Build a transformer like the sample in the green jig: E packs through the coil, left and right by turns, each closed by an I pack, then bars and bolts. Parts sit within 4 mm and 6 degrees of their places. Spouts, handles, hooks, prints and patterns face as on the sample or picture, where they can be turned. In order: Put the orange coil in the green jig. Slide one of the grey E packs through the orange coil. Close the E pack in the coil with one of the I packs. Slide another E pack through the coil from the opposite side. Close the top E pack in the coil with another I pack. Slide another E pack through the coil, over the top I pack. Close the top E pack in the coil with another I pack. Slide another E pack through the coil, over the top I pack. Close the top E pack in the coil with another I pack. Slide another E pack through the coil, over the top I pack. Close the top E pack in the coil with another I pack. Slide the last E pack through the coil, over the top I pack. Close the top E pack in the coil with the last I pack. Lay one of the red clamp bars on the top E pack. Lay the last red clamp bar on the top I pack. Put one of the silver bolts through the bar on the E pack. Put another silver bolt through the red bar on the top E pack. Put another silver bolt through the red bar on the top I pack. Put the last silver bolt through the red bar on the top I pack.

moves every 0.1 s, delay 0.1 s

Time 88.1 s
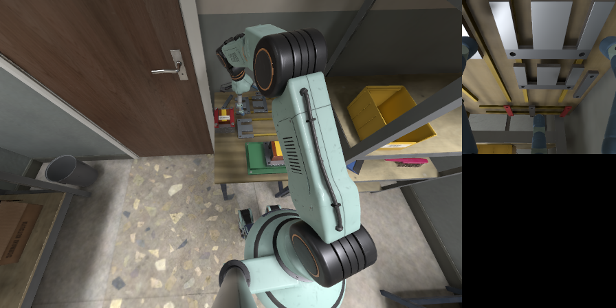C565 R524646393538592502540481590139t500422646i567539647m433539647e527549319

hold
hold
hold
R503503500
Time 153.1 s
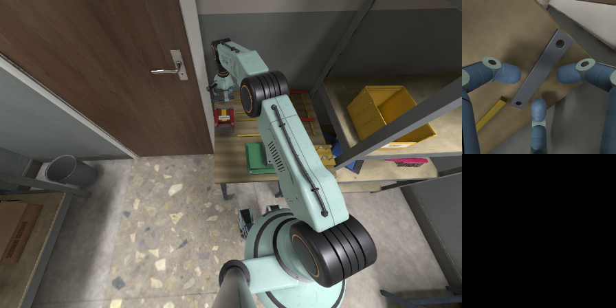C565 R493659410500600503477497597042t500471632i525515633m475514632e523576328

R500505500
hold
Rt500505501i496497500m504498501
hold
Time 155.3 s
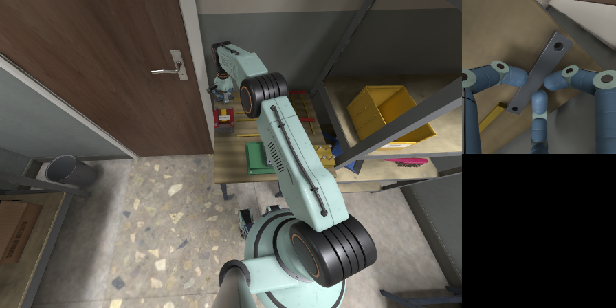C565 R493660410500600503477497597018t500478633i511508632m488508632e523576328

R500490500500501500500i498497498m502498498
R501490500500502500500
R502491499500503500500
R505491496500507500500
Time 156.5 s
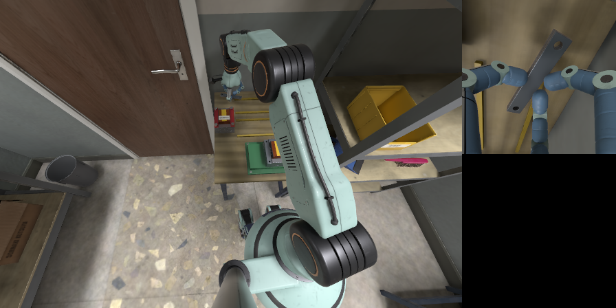C565 R504649403501600503525497597018t500478633i511508632m488509631e528557324

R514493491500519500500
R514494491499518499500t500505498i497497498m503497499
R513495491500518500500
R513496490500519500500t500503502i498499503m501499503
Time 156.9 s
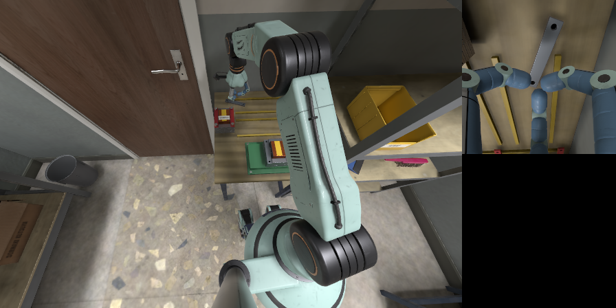C565 R510646399502600503551497586011t500482631i509505630m490506630e531550321

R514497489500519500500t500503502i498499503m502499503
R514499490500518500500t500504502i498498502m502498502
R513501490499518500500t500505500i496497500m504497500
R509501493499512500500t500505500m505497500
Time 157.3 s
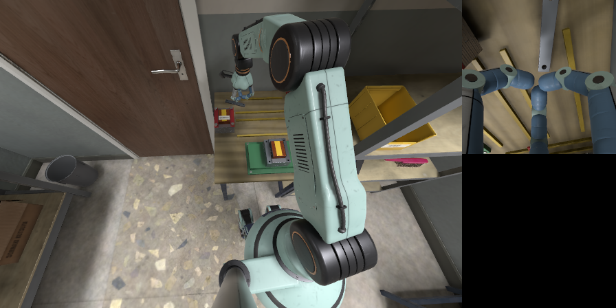C565 R516645395502600503573496568005t500486633i507504633m492505633e534544318

Rt500505500
Rt500505500i497499499
R500500500500500500500t500503500i499501499m501500499
R500500500500499500500t500489499i511507498m489507498
R500499500500497500500t500483500i516510499m481511499
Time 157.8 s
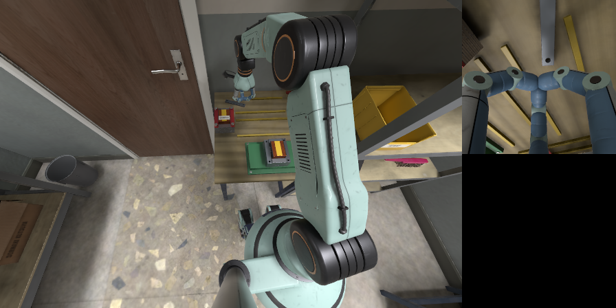C565 R517645393502600502578497563000t500491634i507503634m494504635e535542317

R498499502500492500500t500481501i517510499m483510499
R496499504500488500500
R494501506499485501500
R491503509499483501500t500499500
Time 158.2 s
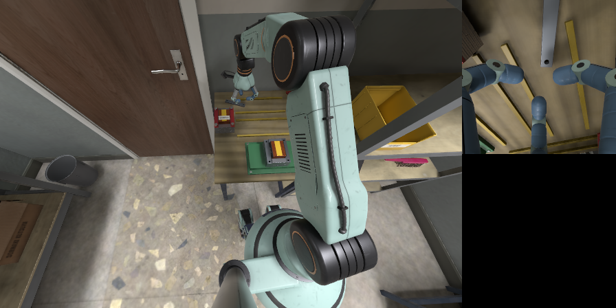C565 R516645394502600502570497571039t500472634i523513633m476514633e535543317

R490504510499482501500t500500499
R489504510500482500500t500500498
R489503510500483500500
R489503509499484501500
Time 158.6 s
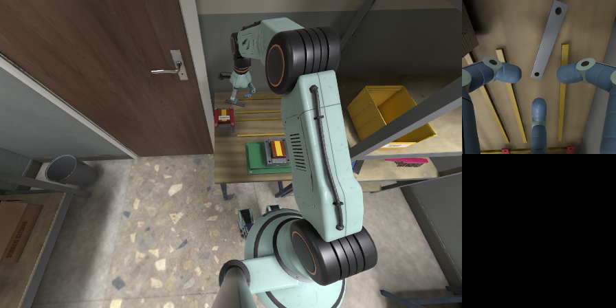C565 R512646398501600501550499587042t500471633i525514633m475515633e533548320

R492502507499488501500
R495502505500492500500
R497501503500496500500
hold
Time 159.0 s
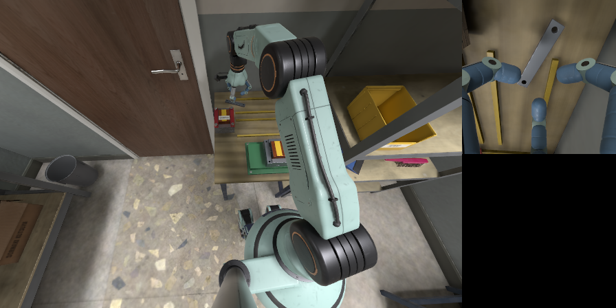C565 R509647401500600500532500595042t500471632i525514633m475515633e531553323

hold
R500501500
R500505500
R500511500
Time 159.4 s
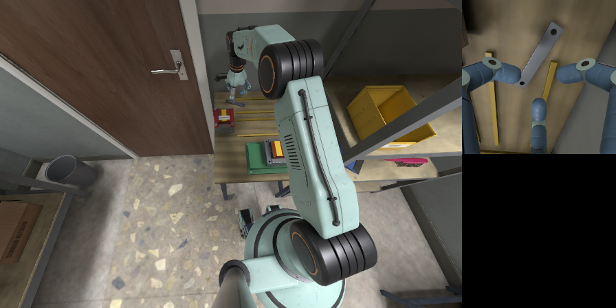C565 R508647402500600500531500595042t500471632i525514633m475515633e531554323

R500519500
R500525500501500500500
R500523500
R500516500
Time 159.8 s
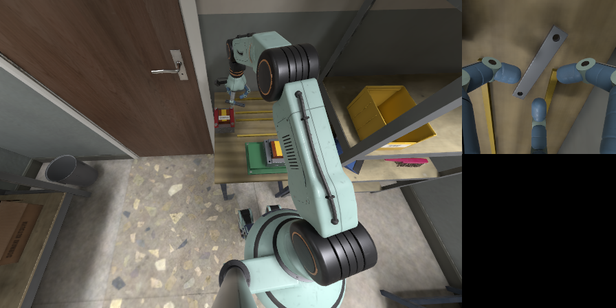C565 R508655402500600500531500595042t500471632i525514633m475515633e531558325

R500511499
R500508499
R500504500
hold
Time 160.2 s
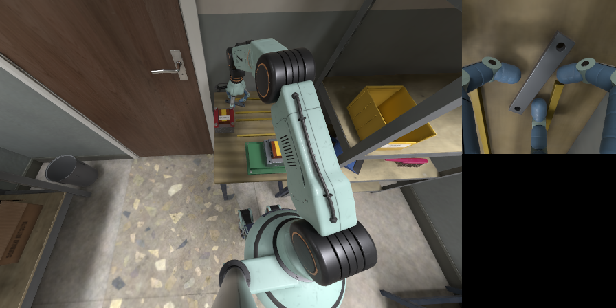C565 R508660401500600501531499595042t500471632i525514633m475515633e530560326

Rt500506500i496498500m504498500
R499501500
Ri496498500m504498500
Rt500503500i496498500m504498500
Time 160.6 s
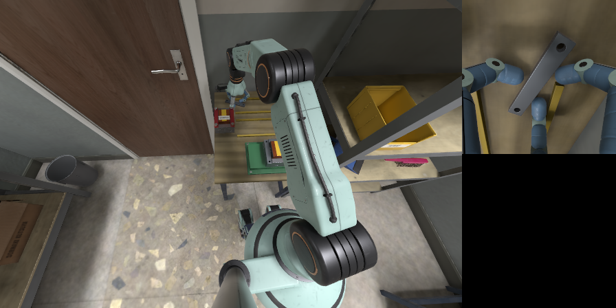C565 R508661402500600501531499595036t500475632i523513632m477513632e530560326

Ri496498500m504498500
Rt500502500i496498500m504498500
Rt500503500i496497500m504498500
Rt500503500i496497500m504497500
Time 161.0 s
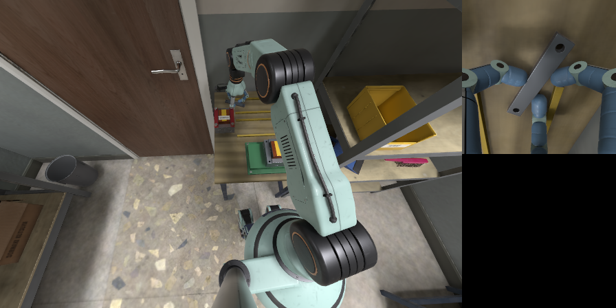C565 R508661402500600501531499595028t500478632i519511632m482511632e530560326

Rt500498500i496497500m499500500
Rt500500499i499499499m501499499
Rt500503498i497498497m503497497
Rm504497498
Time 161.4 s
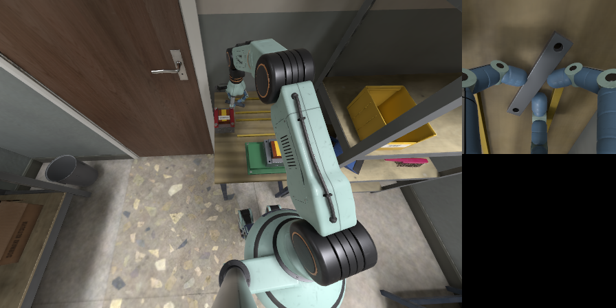C565 R508661402500600501531499595024t500477632i515509632m484510632e530560326

Rt500504499
Ri498498499
Ri497497499
Rm502497499
hold
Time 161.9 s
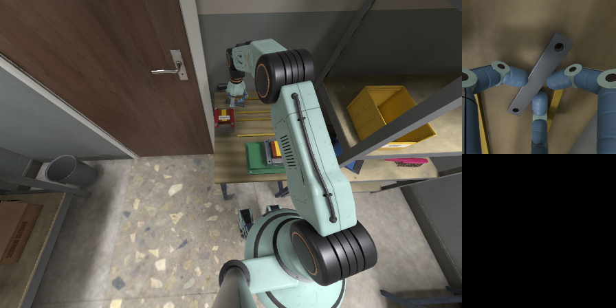C565 R508661401500600501531499595021t500478632i514509631m486510631e530560326

hold
R500497500
R500493500
R500490501
R500490500
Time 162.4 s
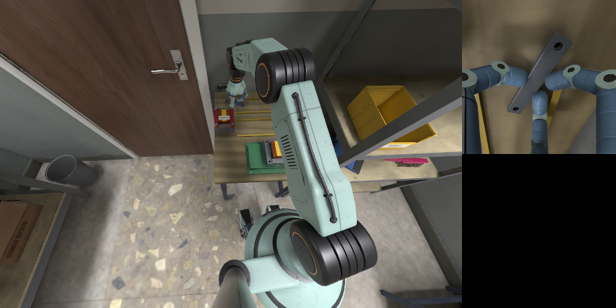C565 R508659401500600501531499595020t500478633i513509631m487509631e530559325

R501489500
R502488499500502500500
R504488498500506500500
R506490496500511500500
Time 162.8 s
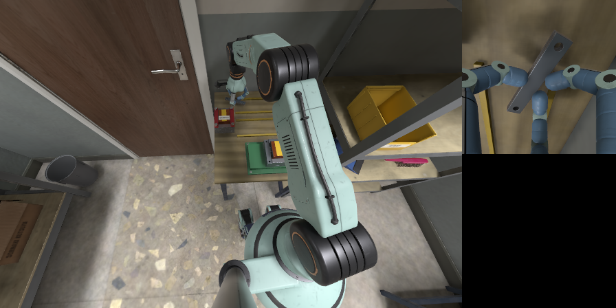C565 R509655401500600501532499595020t500478633i513509631m487509631e531557324

R508492494499515500500
R510494493499517500500
R512496492500518500500
R512497492500518499500
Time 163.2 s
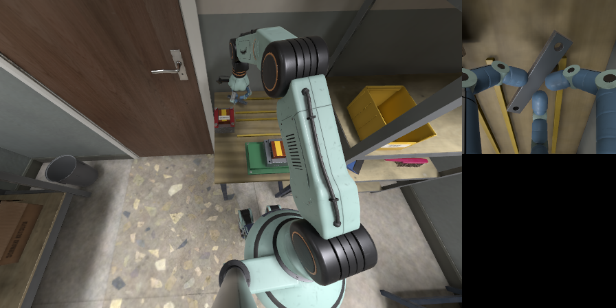C565 R512651399500600500551500586020t500478633i513509631m487509631e533552322

R512498492500519499500
R512498491500519500500
R513498490499518500500
R513497490499518500500
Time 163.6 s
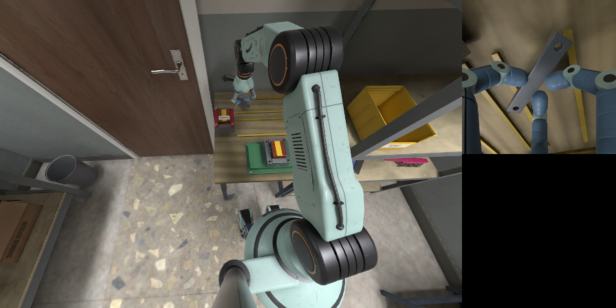C565 R517651395501600501573499568020t500478633i513509631m487509631e535547320

R514498489500518500500
R515499488500518500500
R516501486500518500500
R517502485500519500500
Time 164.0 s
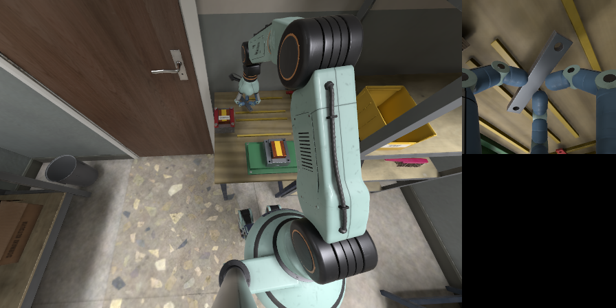C565 R523650391501600500589499546020t500478633i513509631m487509631e538542318

R517506484499518500500
R517509483499517500500
R515511484500516500500
R513511486500513500500
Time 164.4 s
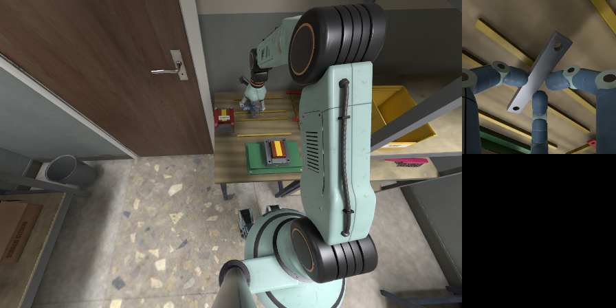C565 R531653384500600500598500520020t500478633i513509631m487509631e542538315

R509509490500509500500
R506508494500505500500
R502507498500502500500
R501508499
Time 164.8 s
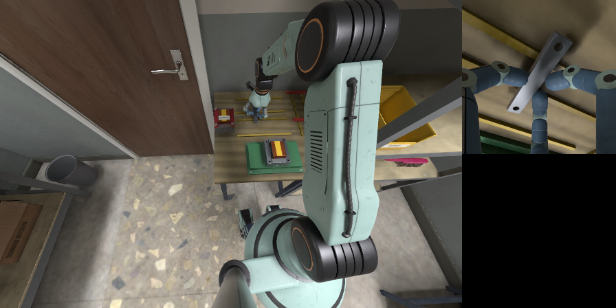C565 R535657379500600500600500506020t500478633i513509631m487509631e543536314

hold
hold
hold
R500502500t500503499i501499500m499499500
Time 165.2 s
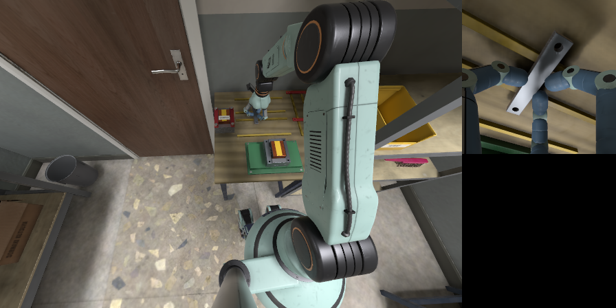C565 R535658379500600500600500505019t500478633i512509631m487509631e543537315

Rt500499500i506502501m495502501
Rt500494501i511505502m489505502
Rt500493502i512505502m488505502
Rt500494500i509504501m491504501
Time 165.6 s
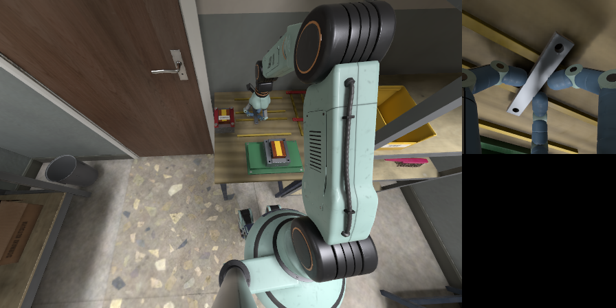C565 R535659379500600500600500505027t500476633i517511632m483511632e543537315

Ri507503501m493503501
Rt500499499i505502501
Ri504502501m496502501
R500497500
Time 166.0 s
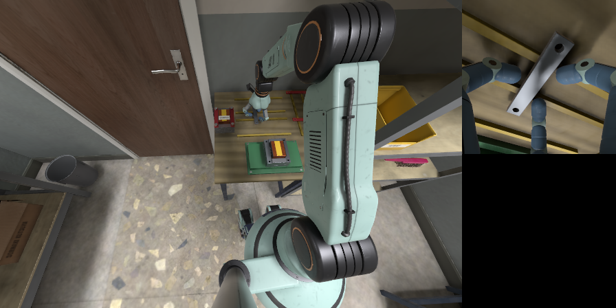C565 R535659379500600500600500505042t500471633i525514632m475514632e543537315

R500492500
R500484500500499500500t500495504i510506511m490506511
R500478500499497499500t500485512i519511514m481511514
R501477499498494498500t500472512i525515511m475515511
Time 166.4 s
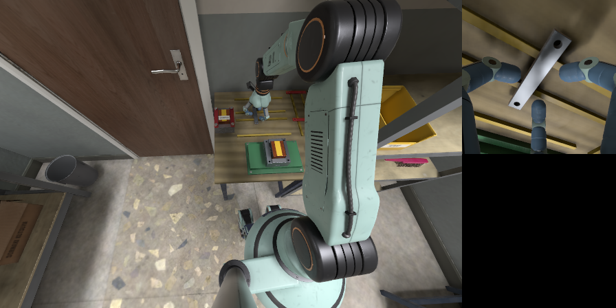C565 R535655379500600500600500506050t500469634i530517636m470517636e544535313

R502481499497490498500t500465508i529517504m472517504
R502487499496486497500t500468503i521512501m479512501
R502492500496484496500t500479500i513508500m487508500
R502495500496484496500
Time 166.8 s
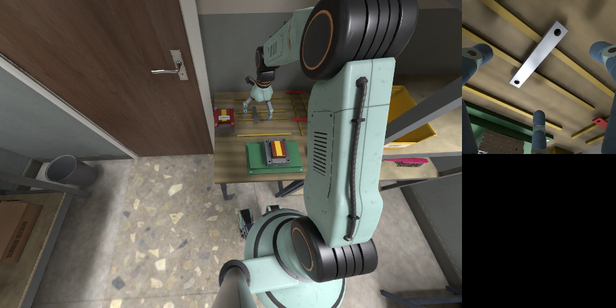C565 R536647379504600496598497520125t500432648i562536647m438536647e543533311

R502497500496483496500i502501500
R503499499496483495500t500499500
R502500500497484495500t500501500
R502501501497484495500t500501500
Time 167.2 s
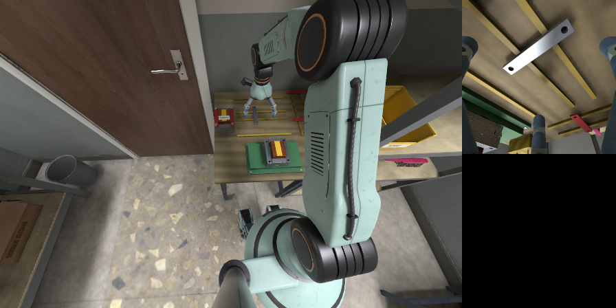C565 R537645378512599492589493544140t500422647i567539647m433539647e542534312

R502501501497483494500
R502501501498483494500
R502501502498484494500
R503502502498483494500
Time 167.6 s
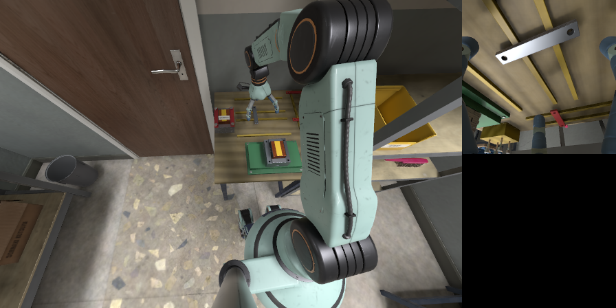C565 R538646379522597493575488565139t500423647i567539647m433539647e539535313

R504502501499483494500
R504501500500484495500
R504501499500486495500
R504501499500488496500
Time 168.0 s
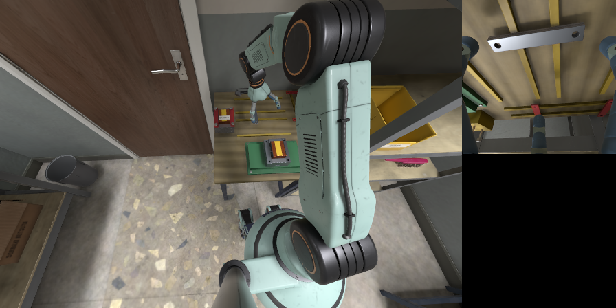C565 R540646379531595498555484582139t500423647i567539647m433539647e537535312

R503501500500492497500
R501500500500496498500
hold
hold
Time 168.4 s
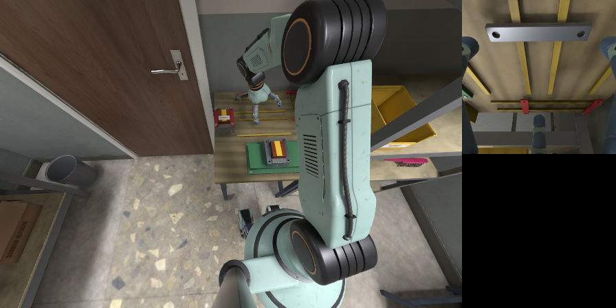C565 R541647379536593502543482589139t500423647i567539647m433539647e537535312

hold
R500504500
R500508501501499500500
R500511501
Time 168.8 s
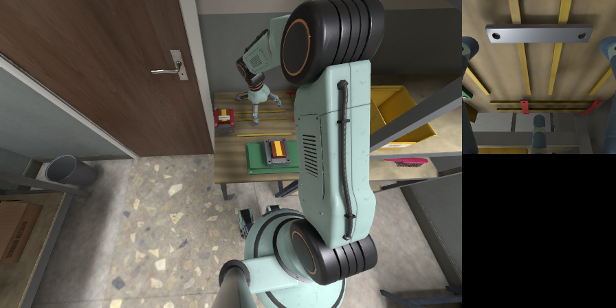C565 R541648379536593502542482589139t500423647i567539647m433539647e536535312

R499512500
R500512500
R500509500t500505500i496497500m504497500
R500504500t500511500i490494500m509494500
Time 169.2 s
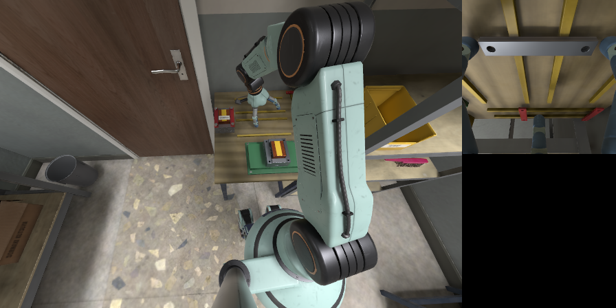C565 R541653379536593503542481589139t500423647i567539647m433539647e536537313

Rt500511500m509494500
Rt500506500m509495500
R500500500t500497501i498498501m499500500
Rt500500501i493494502m502499501
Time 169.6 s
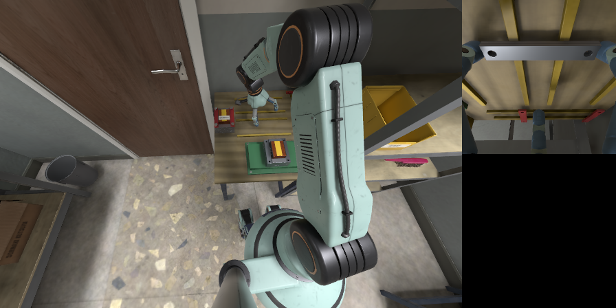C565 R541653379536593503542481589121t500430647i561537646m444532647e536538314

Rt500506502i489491503m507496502
Rt500509502m509495502
R500499500t500513501i489491501m510495500
R500494500i490489501
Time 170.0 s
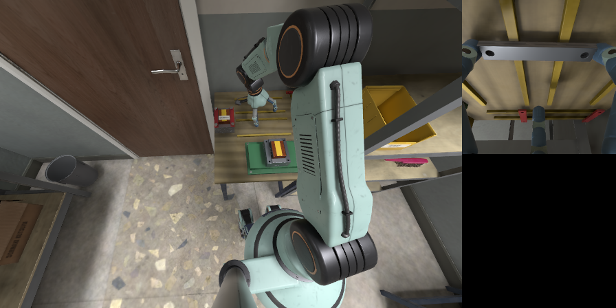C565 R541653379536593503542481589116t500429648i558536648m450529649e536538314

R500489500m504498499
R500484497t500509501i490486501
R499481493
R499478481
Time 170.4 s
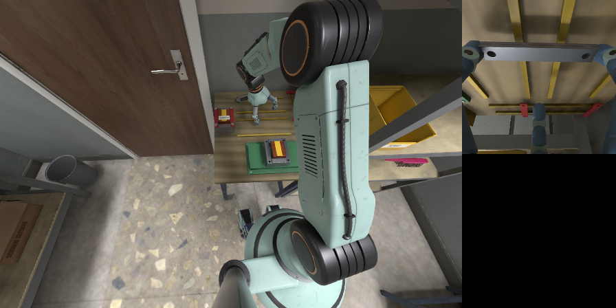C565 R541648378536593503542481589111t500430647i557537647m455526648e536535312

R499478468i492486501
R499479459
R498482454
R497483452
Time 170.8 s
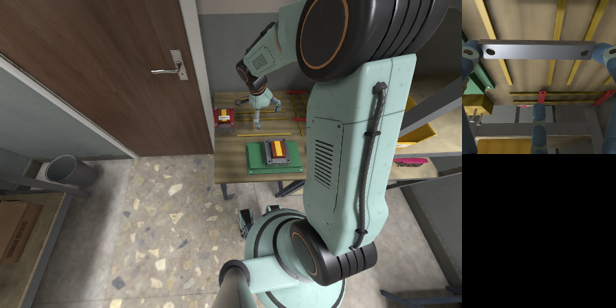C565 R541639364536593504541480589112t500429647i558536647m455526648e538525302

R497483452
R499484452499501501500
R502487452t499510501i491486501
R506495453499501500500
